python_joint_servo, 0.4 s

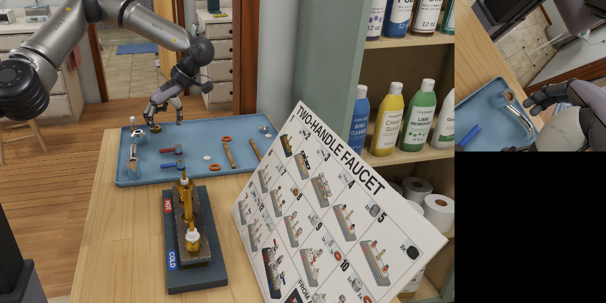R joints 124 25 -87 103 45 -101 143, 147 -454 1031, 10 1 -99, -9 100 0, 50, tips 12 8 105, 20 71 105, 5 71 105, -9 34 55. Torso joints 800. Base. Camera -715 -450 1438, 85 -16 -50, -19 -98 -1
arm.servo_j([2.164, 0.430, -1.524, 1.804, 0.785, -1.760, 2.500])
arm.gripper.move(0.050)
arm.move_thumb(0.012, 0.008, 0.105)
arm.move_index(0.020, 0.071, 0.105)
arm.move_middle(0.005, 0.071, 0.105)
arm.move_ring(-0.009, 0.034, 0.055)
torso.move(0.800)
base.move(0.000, 0.000, 0.000)

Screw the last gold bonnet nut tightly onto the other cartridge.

arm.servo_j([2.067, 0.312, -1.215, 1.642, 0.966, -1.737, 2.704])
arm.gripper.move(0.051)
